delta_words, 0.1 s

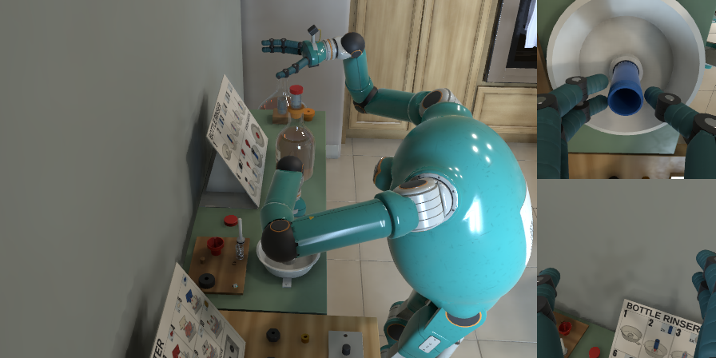R 8 777 1692, -96 7 -26, -26 -16 95, 126, tips 0 -75 146, 12 74 147, -12 74 147. L 46 1184 1400, 0 100 -1, 99 0 -10, 34, tips 0 26 146, 12 -25 146, -12 -25 147. Base. Camera 1269, -1 57 82, 100 1 0

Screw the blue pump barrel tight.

R down 1 L away 1 ccw 28 close 1t500500500i500500500m500501500 B500500500
